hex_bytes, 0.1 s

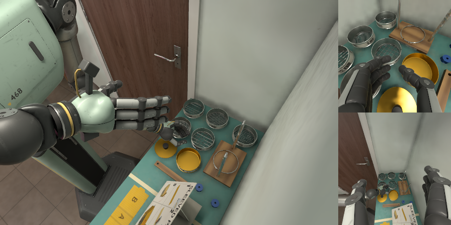R -90 340 289, 62 45 65, 76 -12 -64, 126, tips 0 -75 145, 23 74 147, 0 74 147, -23 74 147. L 16 884 479, 73 68 0, -8 8 -99, 17, tips 0 18 145, 23 -17 146, 0 -17 146, -23 -17 146. Base. Camera 988, -5 81 58, 100 6 0

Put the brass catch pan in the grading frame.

8008008008008008000008008008008008008008008008008008008007C083585281D7ED80FDDB800800800800800800800800800800800800800800800
